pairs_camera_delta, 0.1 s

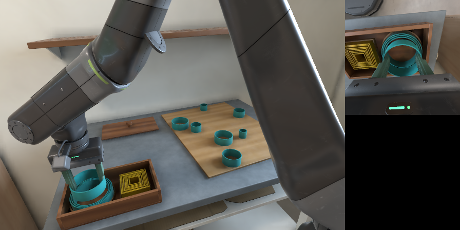R -222 175 513, 3 87 48, -96 17 -24, 60. Base. Camera 437, -5 -90 -42

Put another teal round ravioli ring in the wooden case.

position x=+0 y=+3 z=+1 grip=+2
